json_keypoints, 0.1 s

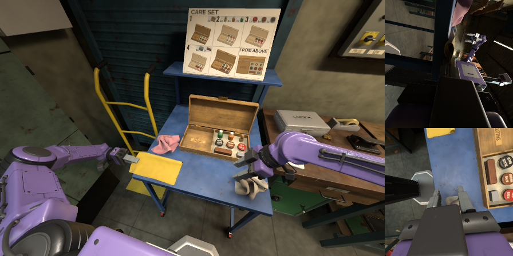R 406 -77 960, 0 50 -87, 100 2 1, 43. L 395 396 832, 1 -100 -4, 0 -4 100, 6. Base. Camera 130 23 1411, 69 20 -69, 27 -96 0
{"right": {"points": [406.3, -136.5, 1063.9, 374.4, -77.4, 959.6, 437.2, -76.2, 960.0]}, "left": {"points": [393.8, 515.5, 836.8, 395.1, 395.1, 845.1, 395.0, 396.1, 819.3]}, "base": [0.0, 0.0, 0.000]}

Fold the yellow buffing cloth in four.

{"right": {"points": [405.7, -136.7, 1064.2, 373.9, -77.5, 959.9, 436.7, -76.3, 960.3]}, "left": {"points": [393.6, 507.1, 870.1, 394.9, 387.1, 860.0, 394.8, 390.4, 840.3]}, "base": [0.1, 0.0, 0.000]}
